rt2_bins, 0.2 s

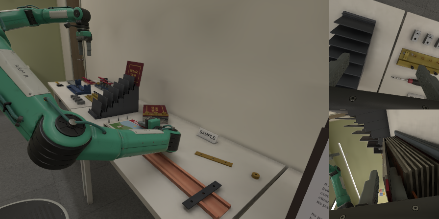R 559 -342 66, 11 99 -10, -2 -10 -99, 18. L 543 197 363, 0 0 -100, 0 100 0, 110. Base. Camera 97 -930 395, 69 66 -31, 71 -71 6

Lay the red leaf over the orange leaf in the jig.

0 127 116 128 128 128 128 213 128 128 128 128 128 128 0 128 128 128
